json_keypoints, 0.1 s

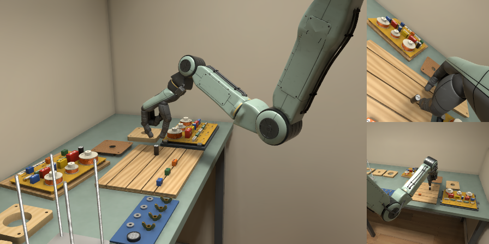R 624 -122 91, 0 -1 -100, 99 13 0, 10, tips 19 36 149, 21 77 150, 8 53 90, -13 48 79. Camera 57 906 503, 39 -87 -30, -91 -41 -1
{"arm": {"points": [624.3, -121.1, 210.7, 609.4, -123.7, 90.7, 639.1, -119.8, 90.7], "thumb": [19.3, 35.6, 148.6], "index": [20.5, 76.9, 150.2], "middle": [8.1, 52.5, 89.7], "ring": [-13.3, 48.3, 79.3]}}

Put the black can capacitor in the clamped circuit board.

{"arm": {"points": [624.1, -120.7, 206.6, 608.7, -122.9, 86.6, 639.0, -118.7, 86.5], "thumb": [19.4, 35.5, 148.7], "index": [20.1, 76.8, 150.1], "middle": [8.1, 52.6, 89.9], "ring": [-13.3, 48.2, 78.8]}}
